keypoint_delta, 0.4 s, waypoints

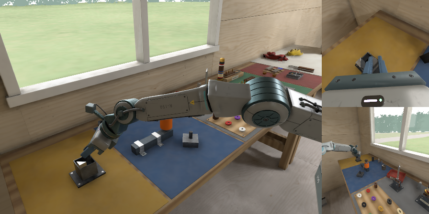R -254 454 560, -71 71 7, 6 -3 100, 15. Base. Camera 1381, -1 46 89, 100 2 0

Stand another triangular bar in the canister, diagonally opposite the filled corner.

R500500500498501489500500514 B500500500
